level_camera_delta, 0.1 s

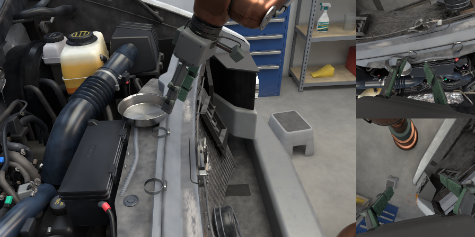R 505 157 1174, 0 100 0, -71 0 -70, 138. L -28 362 660, -37 92 16, -48 -4 -87, 57. Camera 1575, -3 53 84, 100 6 0

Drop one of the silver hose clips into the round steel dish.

R500500500 L470537523503496506500
